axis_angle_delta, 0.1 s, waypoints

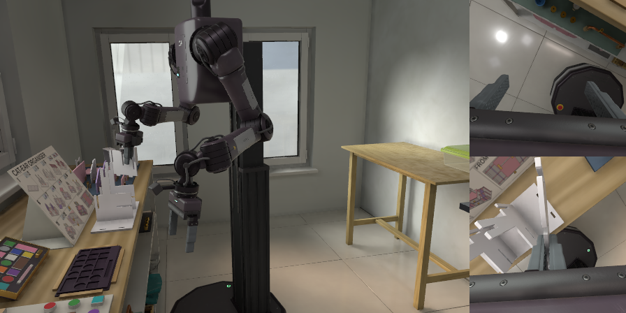R 331 -191 937, 14 -14 -98, -70 -72 0, 4. L 244 370 833, 17 3 -99, 17 -99 0, 110. Base. Camera 402 1220 1251, -34 -91 -22, -93 36 -3

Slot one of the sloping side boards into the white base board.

right position: -3.6 5.5 0.6; rotation: 0.02 -0.02 1.00 11.0; gripper: 0.0
left position: 0.1 0.0 0.0; rotation: 0.43 -0.26 -0.86 0.2
base: 0.0 0.0 0.0
